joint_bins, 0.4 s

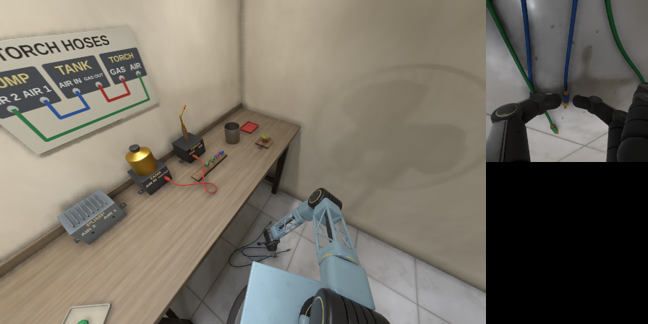R joints 8 107 25 91 47 -40 -77, 499 122 31, 13 -13 -98, 95 31 9, 18, tips 0 -22 158, 30 123 158, 0 20 160, -30 124 157. Torso joints 259. Base. Head 15 45. Camera 19 225 1413, 68 19 -71, 27 -96 0

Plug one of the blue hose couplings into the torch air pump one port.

123 137 129 114 133 130 123 30 128 128 128 128 128 128 128 128 128 128 128 128 128 128 128 128 128 128
